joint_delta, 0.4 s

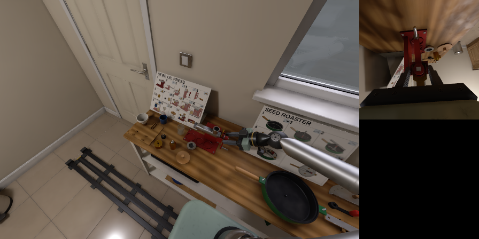R joints 59 76 77 121 -34 32 -64, 472 161 975, 1 82 -58, -100 1 0, 46. Torso joints 579. Base. Head 29 49. Camera 0 188 1587, 57 32 -75, 49 -87 0

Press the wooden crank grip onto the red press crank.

R526490516503508519497500 B500500500
